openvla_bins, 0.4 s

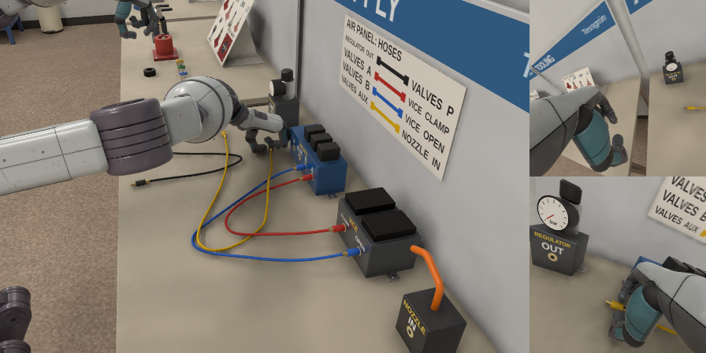R 20 -79 1315, 14 70 70, 99 -16 -3, 10, tips 24 37 133, 26 80 135, 9 54 93. L -377 -421 1327, 1 83 56, -66 43 -62, 13, tips 24 -35 133, 26 -82 135, 8 -54 93. Base. Camera 678, -1 -83 -56

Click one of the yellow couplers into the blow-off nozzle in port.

128 129 129 128 128 128 7 128 128 128 129 124 128 128 128 128 128 128 128 128 128 128 29 128 128 128 128 128 128 128 128 128 128 128 128
